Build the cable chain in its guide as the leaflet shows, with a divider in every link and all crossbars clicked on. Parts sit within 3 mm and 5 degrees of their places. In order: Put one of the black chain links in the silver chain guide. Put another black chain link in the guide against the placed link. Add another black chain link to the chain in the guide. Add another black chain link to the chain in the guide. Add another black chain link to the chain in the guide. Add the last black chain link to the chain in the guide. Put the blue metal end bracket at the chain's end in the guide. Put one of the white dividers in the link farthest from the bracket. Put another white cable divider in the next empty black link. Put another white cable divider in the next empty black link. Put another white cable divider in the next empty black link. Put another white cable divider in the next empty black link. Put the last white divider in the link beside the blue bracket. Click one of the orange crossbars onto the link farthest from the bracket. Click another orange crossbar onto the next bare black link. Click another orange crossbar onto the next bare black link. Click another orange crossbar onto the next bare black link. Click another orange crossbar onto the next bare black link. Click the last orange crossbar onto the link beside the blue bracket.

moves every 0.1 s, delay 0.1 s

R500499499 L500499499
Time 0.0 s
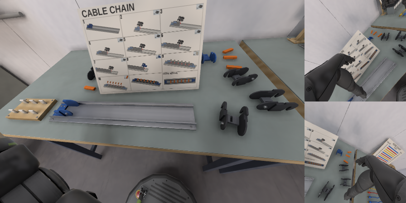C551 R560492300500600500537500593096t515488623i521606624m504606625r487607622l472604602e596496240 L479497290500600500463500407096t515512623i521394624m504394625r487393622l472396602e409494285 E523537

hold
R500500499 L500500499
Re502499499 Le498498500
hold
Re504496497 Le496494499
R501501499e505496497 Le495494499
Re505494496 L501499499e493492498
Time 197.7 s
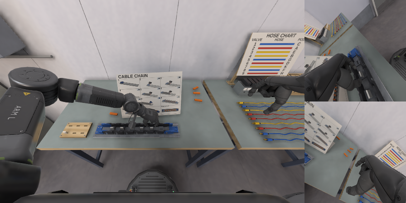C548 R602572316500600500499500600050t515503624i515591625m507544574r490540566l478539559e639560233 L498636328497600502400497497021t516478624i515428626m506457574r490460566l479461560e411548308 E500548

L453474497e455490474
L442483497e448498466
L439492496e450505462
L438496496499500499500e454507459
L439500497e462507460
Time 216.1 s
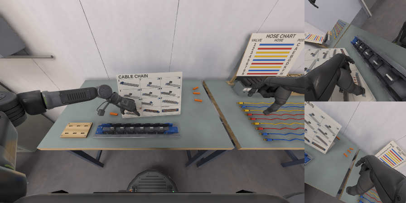C548 R602572316500600500499500600050t515503624i515591625m507544574r490540566l478539559e639561233 L464634345503599517401501512059t515503624i515403625m506456574r490459566l478461559e389560293 E500548

L441506522505505500500e487509484
L446506520504504499500e492508489
L454508517e496508493
L463508515e500506498
L473509511e502505501
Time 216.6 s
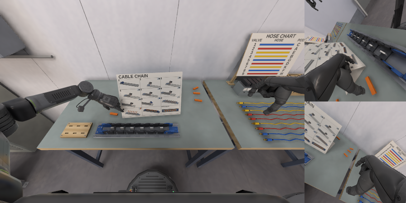C548 R602572316500600500499500600050t515503624i515591625m507544574r490540566l478539559e640561233 L435638356506597523402501519059t515503624i515403625m506456574r490459566l478461559e384565285 E500548

L482509507
L491508503
L497505501
L499503500
hold
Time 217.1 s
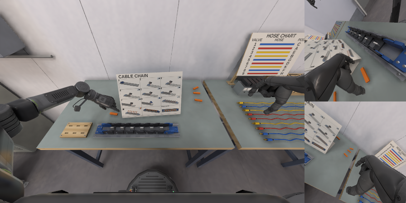C548 R602572316500600500499500600050t515503624i515591625m507544574r490540566l478539559e640561233 L430641357505597523402501519059t515503624i515403625m506456574r490459566l478461559e384566286 E500548

L500500500
L500500499
hold
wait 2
L500508500501499501500t500495500i500505500
L500517500
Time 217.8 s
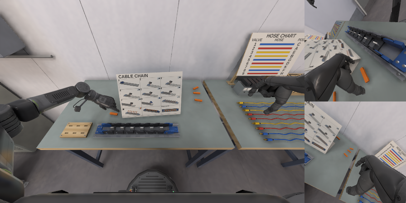C548 R602572316500600500499500600050t515503624i515591625m507544574r490540566l478539559e640561234 L430643358504597523402500518058t515502624i515404625m506456574r490459566l478461559e385567286 E500548

L500521499i500505500
L500519499t500496500i500504500
L500513500501500500500t500495500i500505500
L500508500i500505500
Lt500496500i500505500
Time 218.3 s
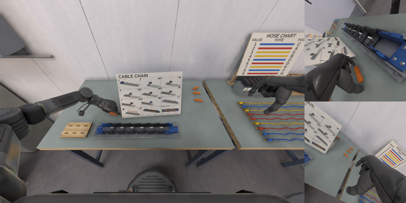C548 R602572316500600500499500600050t515503624i515591625m507544574r490540566l478539559e640561233 L431651358504597524402500518046t515495624i515412625m506456574r490459566l478461559e387572287 E500548

L500501499t500496500i500505500
Lt500496500i500505500
Lt500496500i500505500
Lt500496500i500505500
Lt500496500i500505500
Li500505500
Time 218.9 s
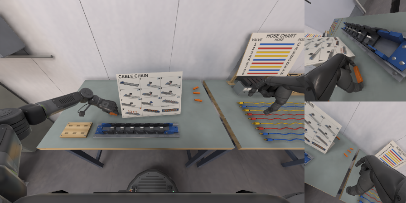C548 R602572316500600500499500600050t515503624i515591625m507544574r490540566l478539559e640561233 L431652358504597524402499518037t515490624i515420626m506456574r490459566l478461559e387572287 E500548

Lt501485499i501515498m500500498r500500497l501500498
Lt502474496i503525495m500500497
Lt502471495i503528494m500500497r500500497l501500497
Lt502469494i503529493m500500497r500500497
Li503530493m500500497r500500497l500500498
L499496499m500500497r500500497l500500498
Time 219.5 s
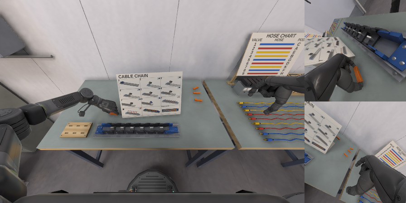C548 R602572316500600500499500600050t515503624i515591625m507544574r490540566l478539559e640561233 L431652358504597524402499518034t515488624i514421625m507456570r490459562l479461556e387572287 E500548

L499493499m500500497r500500497l500500498
L499488500
L500484500m500500497r500499497l500499498e497490500
L500479500e496487500
L500476500m500500497l500499498e495487498
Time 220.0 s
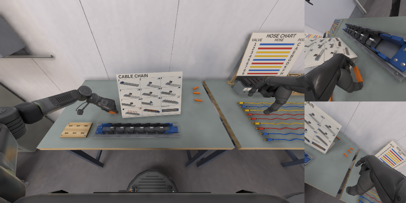C548 R602572316500600500499500600050t515503624i515591625m507544574r490540566l478539559e640561233 L431646358504597524402499518034t515488625i514422625m507456565r490459558l479460553e385568286 E500548

L499476499m500499498r499499498e494488496
L499477499
L500482499m500499499r499499499l500499499
L500488500
L500494500
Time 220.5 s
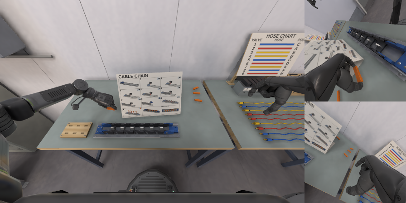C548 R602572316500600500499500600050t515503624i515591625m507544574r490540566l478539559e640561233 L431636358504597524402499518035t515488625i514422625m507455563r490458556l478458551e383563285 E500548

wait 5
L500500500
Lt501469494r500499500
hold
hold
L499495498499496500500
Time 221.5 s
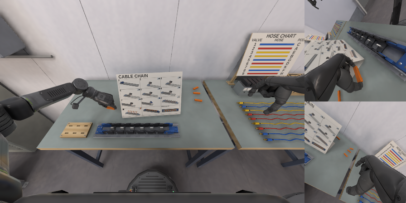C548 R602572316500600500499500600050t515503624i515591625m507544574r490540566l478539559e640561233 L431635358504597524402499518035t514488625i514421625m507455563r490457556l478458551e383563285 E500548

L498491497498491500500
L496487496498486501500
L496486495497482501500
L496483495495476500500e488484485
L496482495494472500500e489481486
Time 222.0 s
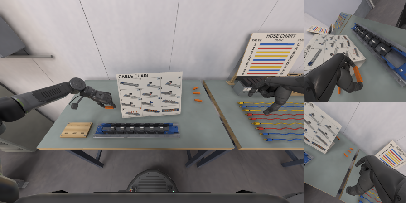C548 R602572316500600500499500600050t515503624i515591625m507544574r490540566l478539559e640561233 L429630356498598520400499495035t514488625i514421625m507455563r490457556l478458551e378558280 E500548

L496483495494470500500
L496484494494469499500
L496485493495469498500
L496485493495469498500
L497486492494469497500
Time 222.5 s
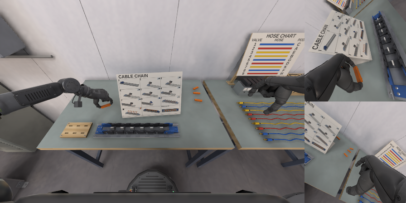C548 R602572316500600500499500600050t515503624i515591625m507544574r490540566l478539559e640561234 L427622353492599507417497445035t514488625i514421625m507455563r490457556l478458551e374551272 E500548

L498487492494469496500e496488491
L498489490495469496500
L499490488496470496500
L500494485496470495500
L502498483496469495500
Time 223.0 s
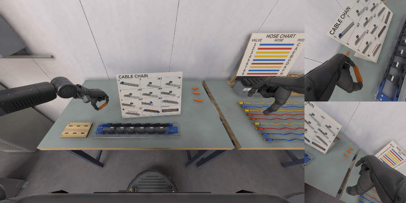C548 R602572316500600500499500600050t515503624i515591625m507544574r490540566l478539559e640561233 L426617347498600495457495410035t514488625i514421625m507455563r490457556l478458551e371547266 E500548

L505504482497469495500
L509510480498471495500
L514520476499481496500
L518528472
L518529473e501508505
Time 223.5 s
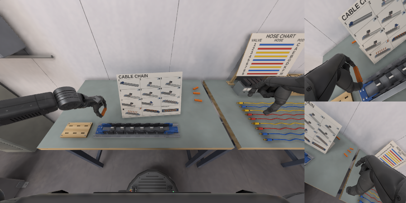C548 R602572316500600500499500600050t515503624i515591625m507544574r490540566l478539559e640561234 L431621338508599494498494400035t514488625i514421625m507455563r490457556l478458551e370550264 E500548

L516525477e503505507
L511519484e503505506
L508515489499500500500e501506504
L504510494
L501506497
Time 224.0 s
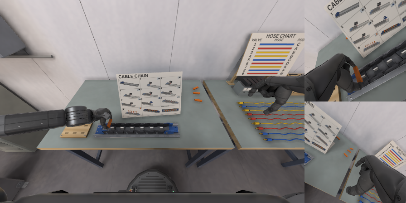C548 R602572316500600500499500600050t515503624i515591625m507544574r490540566l478539559e640561234 L438634327509599493500493400035t514488625i514421625m507455563r490457556l478458551e371554267 E500548

L500503499
hold
hold
L499500501
hold
hold
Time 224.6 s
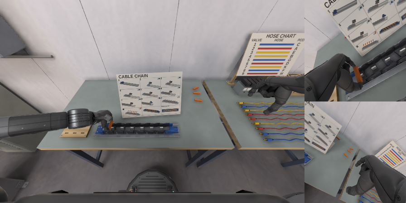C548 R602572316500600500499500600050t515503624i515591625m507544574r490540566l478539559e640561234 L438635326509599493500493400035t514488625i514421625m507455563r490457556l478458551e371555267 E500548

L500500500
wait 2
L499506501500499500500
L499512501500498500500
L500513501
L500510500
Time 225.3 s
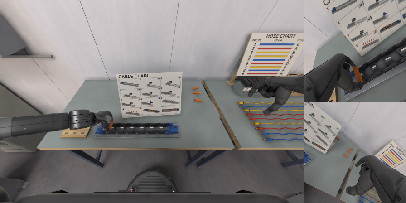C548 R602572316500600500499500600050t515503624i515591625m507544574r490540566l478539559e640561234 L438638327509599493501493400035t514488625i514421625m507455563r490457556l478458551e372556269 E500548

L499506500
L498504500
L498502501
L498502502
L498502502500500501500
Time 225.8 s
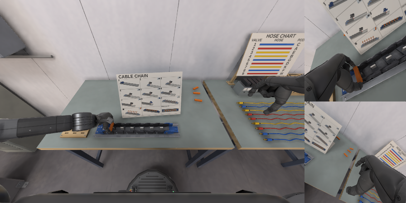C548 R602572316500600500499500600050t515503624i515591625m507544574r490540566l478539559e640561234 L438641327509599493501493400035t514488625i514421625m507455563r490457556l478458551e372557269 E500548

L498501502500500503500
L500501501501500509500
L502502501503501516500
L504503500504501521500e521504534
L505504499504500522500e524505537
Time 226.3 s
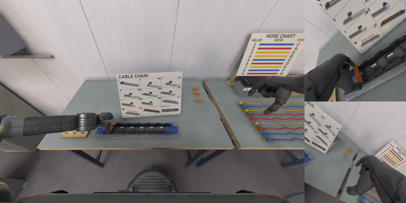C548 R602572316500600500499500600050t515503624i515591625m507544574r490540566l478539559e640561234 L438642328493600495501496400035t514488625i514422625m507455563r490457556l478458551e377559278 E500548

L504504499503500514500e520506526
L502506499
L499505499500500501500
hold
L499500499
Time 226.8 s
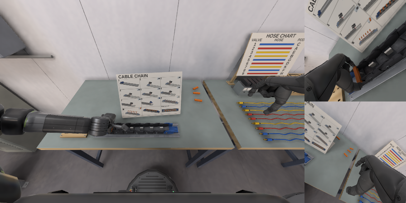C548 R602572316500600500499500600050t515503624i515591625m507544574r490540566l478539559e639561234 L438643328475597499502500400035t513488624i513421625m507455563r490457556l478458551e382560285 E500548

L499497499
L499495500
L499493500
hold
L499497500
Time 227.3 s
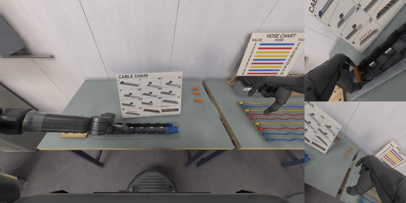C548 R602572316500600500499500600050t515503624i515591625m507544574r490540566l478539559e640561233 L438641327476597499502499400035t513488625i514421625m507455563r490457556l478458551e381559284 E500548

hold
hold
hold
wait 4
L499503500
L499506500
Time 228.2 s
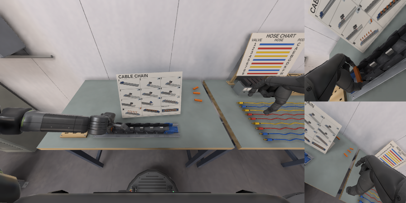C548 R602572316500600500499500600050t515503624i515591625m507544574r490540566l478539559e639561234 L438641327476597499502499400035t513488625i514421625m507455563r490457556l478458551e381559284 E500548

L499507500
L499505501
L499503500
L499503500
hold
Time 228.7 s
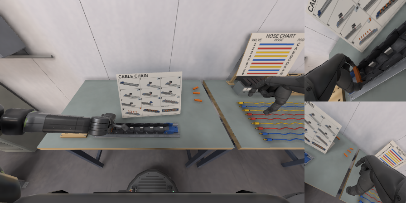C548 R602572316500600500499500600050t515503624i515591625m507544574r490540566l478539559e639561234 L438643328476597499502499400035t513488624i514422625m507455563r490457556l478458551e382560285 E500548

hold
L499502500t502484498i503515498
L499501500t500499500i500500501
Lt500501500i500499500
L499500500t500501500i500499500
L499498500t500502500i500499499
L499496500t500502500i500498500
L499492500t501507500i500491500m500501504r500502503l501502502
L499487500t501511500i500486500m500501506r500503504l501503503
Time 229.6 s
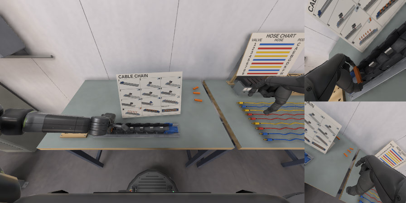C548 R602572316500600500499500600050t515503624i515591625m507544574r490540566l478539559e639561234 L438642327476597498502499400041t513492624i514418625m507455563r490457556l478458551e381560284 E500548

L499479500t502511500i501486500m500500506r500502506l500501504e497488497
L500474500m500500506l500501503e495485496
L500476501i501497500m500500505r500500503e497487497
L500484500m500501504r500500502l501500502
L499492500r500500502l501500502
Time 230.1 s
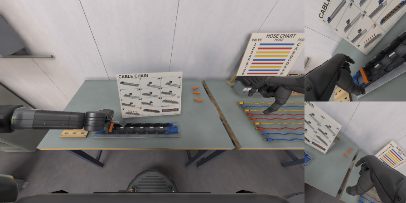C548 R602572316500600500499500600050t515503624i515591625m507544574r490540566l478539559e639561234 L438633327476597499502499400060t515504624i515402625m507456572r490460562l478461556e380555282 E500548

Lm500500501r500500502
Lm500500501r500500502l500500502
Lr500500502l500500502
hold
B503501500
B512502500
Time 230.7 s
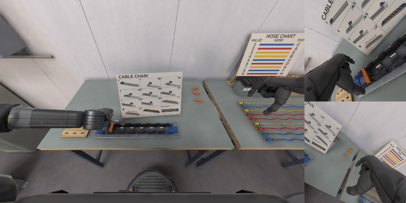C548 R602572316500600500499500600050t515503624i515591625m507544574r490540566l478539559e639561234 L438631327476597499502499400059t515504624i515403626m507457574r490460566l479461559e379554282 E500548

B524505501
B536508501
B547510501
B554511501
B558513502
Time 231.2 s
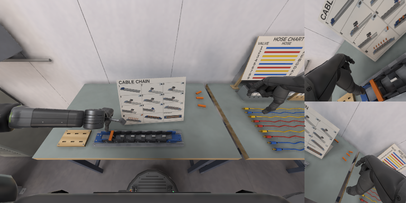C548 R602572317500600500499500600050t515503624i515591625m507544574r490540566l478539559e639560235 L438631328476597499502499400059t515504624i515403626m507457574r490460566l479461559e379554283 E500548

B558513502
B556512502
B551511501
B543509501
B534507501
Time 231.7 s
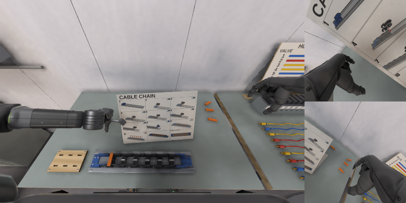C548 R602572316500600500499500600050t515503624i515591625m507544574r490540566l478539559e640561230 L438631327476597498502499400059t515504624i515403626m507457574r490460566l479461559e380554278 E500548

B521505501
B509502500
hold
hold
hold
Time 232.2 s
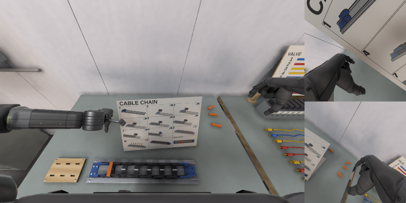C548 R602572316500600500499500600050t515503624i515591625m507544574r490540566l478539559e639561233 L438631327476597499502499400059t515504624i515403626m507457574r490460566l479461559e379554282 E500548

hold
hold
hold
hold
hold
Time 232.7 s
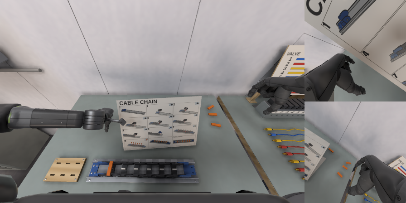C548 R602572316500600500499500600050t515503624i515591625m507544574r490540566l478539559e640561233 L438631327476597498502499400059t515504624i515403626m507457574r490460566l479461559e380554282 E500548

L493500496500502500500
L485499495500505499500
L477493496500510498500
L474484498500514498500
L480472503500519497500
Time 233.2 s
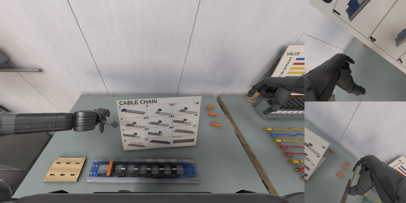C548 R602572316500600500499500600050t515503624i515591625m507544574r490540566l478539559e639561233 L430628326477597501489499401059t515504624i515403626m507457574r490460566l479461559e372552268 E500548

L489463509499523497500
L498460516499526497500
L504463521499527496500
L511473526498528496500
L515483529498528497500e508486521
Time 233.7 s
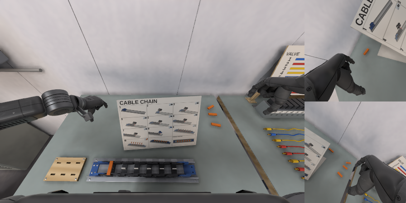C548 R602572316500600500499500600050t515503624i515591625m507544574r490540566l478539559e640561234 L430611334486599508447499415059t515504624i515403626m507457574r490460566l479461559e368547258 E500548

L519495530498528497500e513487532
L521504530498528497500e515491535
L522511528497528497500
L522515526497528498500
L521518525497528498500
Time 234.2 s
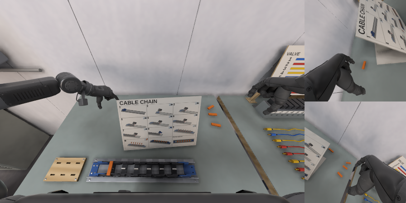C548 R602572316500600500499500600050t515503624i515591625m507544574r490540566l478539559e640561233 L440612348494599508415499447059t515504624i515403626m507457574r490460566l479461559e374544272 E500548

L521521525497528498500
L521525524497528498500
L521527523497527499500
L519530521497525499500
L516530518498522500500e542523531
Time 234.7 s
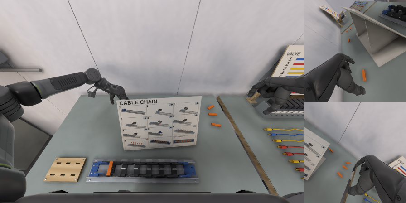C548 R602572316500600500499500600050t515503624i515591625m507544574r490540566l478539559e640561233 L452627361500600503400500498059t515504624i515403626m507457574r490460566l479461559e394558297 E500548

L511530512498518500500e538520523
L507527508499514500500e533519518
L503523504499510500500
L501517502500506500500
L499510501
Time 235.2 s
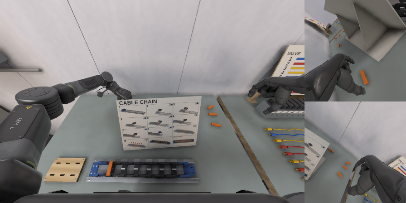C548 R602572316500600500499500600050t515503624i515591625m507544574r490540566l478539559e639561233 L456639365501600500402501521059t515504624i515403626m507457574r490460566l479461559e408566306 E500548

L498506500500501501500
L499503499
hold
L499500499
hold
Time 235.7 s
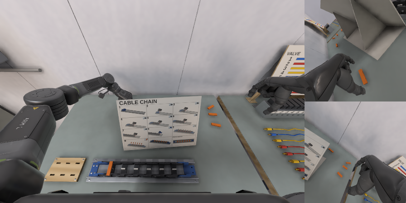C548 R602572316500600500499500600050t515503624i515591625m507544574r490540566l478539559e639561233 L456642366500600500402500522059t515504624i515403626m507457574r490460566l479461559e411568307 E500548

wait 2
L498508499t500495500i500504500
L498517499501500499500
L498521499i500504500
L499519500t500496500i500504500
L499514500t500496500i500504500
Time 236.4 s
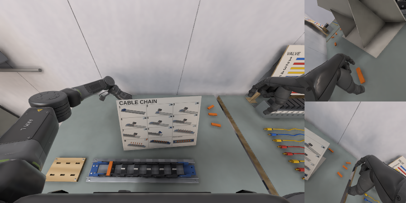C548 R602572316500600500499500600050t515503624i515591625m507544574r490540566l478539559e639561233 L456649366500600500402500522052t515499625i515407626m507457574r490460566l479461559e414573307 E500548

L499508499t500496500i500504500
L499503499t500496500i500504500
Lt500496500i500504500
Lt500496500i500504500
Lt500496500i500504500
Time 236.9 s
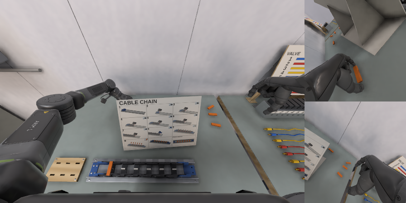C548 R602572316500600500499500600050t515503624i515591625m507544574r490540566l478539559e639561233 L456652366500600500402500522044t515494625i515413626m507457574r490460566l479461559e415575307 E500548

Lt500496500i500504500
Li500504500
Lt500496500i500505500
hold
Lt500495500i500505500
Lt501484498i502516498m500500497r500500497l500499498
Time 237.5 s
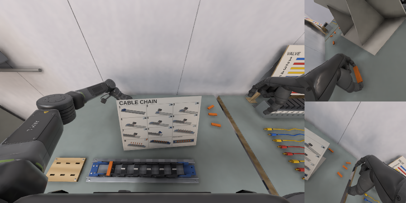C548 R602572316500600500499500600050t515503624i515591625m507544574r490540566l478539559e639561233 L456652366500600500402500522036t515489625i515419626m507457574r490460566l479461559e415575307 E500548

Lt502473495i503526495l501500497
Lt502471495i503528494m500500497r500500497l501499497
Lt502470494i503530493m500500497r500500497l501499498
Lm500500497r500500497l501500498
L499497499m500500497l500500498
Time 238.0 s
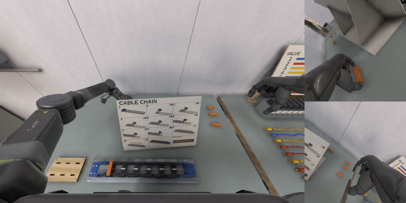C548 R602572316500600500499500600050t515503624i515591625m507544574r490540566l478539559e639561233 L456652366500600500402500522034t515487624i516420626m507456570r490460562l479460556e415575307 E500548

L499493499m500500497r500500497l500500498
L499488499
L499484499m500500497r500499497l500499498e494487501
L499480499
L499476499t503470493m500500497r500499498l500499498
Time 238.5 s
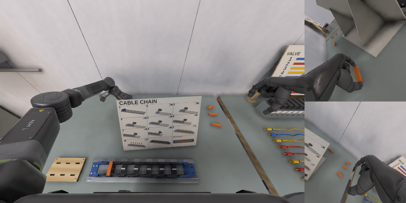C548 R602572316500600500499500600050t515503624i515591625m507544574r490540566l478539559e639561233 L456647366500600500403500522034t515487624i516420626m507456566r490459558l479459553e413572306 E500548

L499475499
L499476499
L499482499m500498499r500499499
L499488499
L499494499
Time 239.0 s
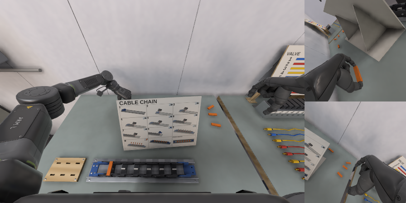C548 R602572316500600500499500600050t515503624i515591625m507544574r490540566l478539559e639561233 L456636366500600500403500522034t515486624i516420626m507455563r490458556l478459551e408565306 E500548

hold
hold
L495493495
L491486489
L484479481
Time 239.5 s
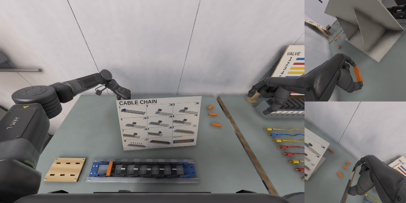C548 R602572316500600500499500600050t515503624i515591625m507544574r490540566l478539559e639561233 L455634365500600500403500522034t515486624i516420626m507455563r490458556l478459551e407564305 E500548

L478476472e465481480
L471473462e456479469
L467473454t504471494r499499499e453480460
L466475449e455483455
L469477445
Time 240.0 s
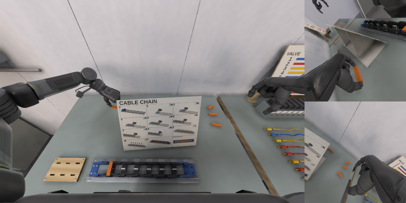C548 R602572316500600500499500600050t515503624i515591625m507544574r490540566l478539559e639561233 L442622347500600501402500522034t516487624i516420626m507454563r490458556l478459551e388555292 E500548

L480484441
L491491438499502500500
L504498441497508501500
L514504446495515502500e493499488
L520508453494522503500e503499507
